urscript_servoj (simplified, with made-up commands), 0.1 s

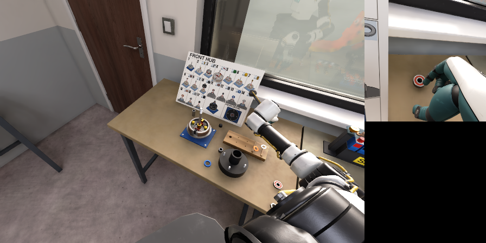R joints -1 53 82 13 -66 101, 403 -666 46, 31 -3 -95, 0 -100 3, 26, tips 15 19 125, 15 75 126, 6 44 74, -10 41 66, -22 39 59. Torso joints 400. Base. Head -27 46. Camera 67 -43 653, 61 -31 -73, -45 -89 0
servoj([-0.0233, 0.9233, 1.4231, 0.2265, -1.1503, 1.7582])
rq_move(187)
set_thumb([0.015, 0.019, 0.125])
set_index([0.015, 0.075, 0.126])
set_middle([0.006, 0.044, 0.074])
set_ring([-0.010, 0.041, 0.066])
set_little([-0.022, 0.039, 0.059])
set_torso([0.400])
set_base([0.000, 0.000, 0.0000])
set_head([-0.4717, 0.8039])

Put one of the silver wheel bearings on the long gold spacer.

servoj([0.1399, 0.8606, 1.2172, 0.1644, -1.1280, 1.6923])
set_thumb([0.015, 0.018, 0.125])
set_middle([0.007, 0.044, 0.074])
set_little([-0.021, 0.039, 0.059])
set_base([0.000, 0.000, 0.0001])
